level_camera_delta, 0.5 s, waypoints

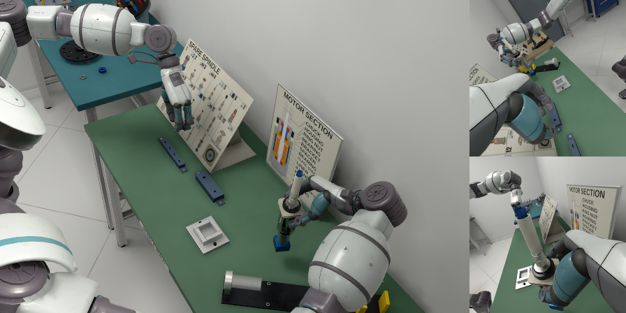R 207 924 742, -69 72 -10, -12 3 99, 41, tips 17 22 153, 33 83 155, 8 85 155. L -119 923 1075, 0 100 -1, -57 1 82, 29, tips 21 -34 154, 34 -82 154, 9 -83 154. Base. Camera 1143, 5 70 71, 100 -7 0

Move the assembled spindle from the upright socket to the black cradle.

R595523466498524498485t507535491i498483495m500482493 L499499500500500500501t500501499i500500500m500500500 B500500500
